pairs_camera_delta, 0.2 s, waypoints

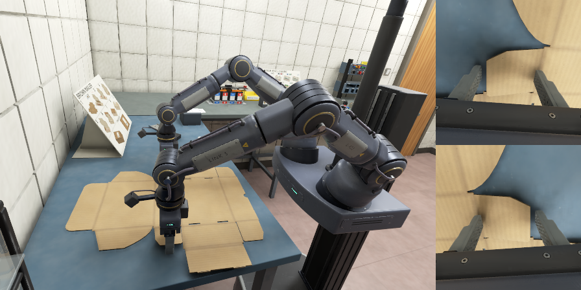R -203 94 930, -8 94 34, -22 -35 91, 75. L -130 242 635, -11 86 50, -20 -51 84, 75. Base. Camera 516, 10 -90 -42

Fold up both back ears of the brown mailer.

R: position x=+1 y=+0 z=-11 | L: position x=-4 y=-9 z=+7 | base forward=+0 left=+0 turn_left=+0.0
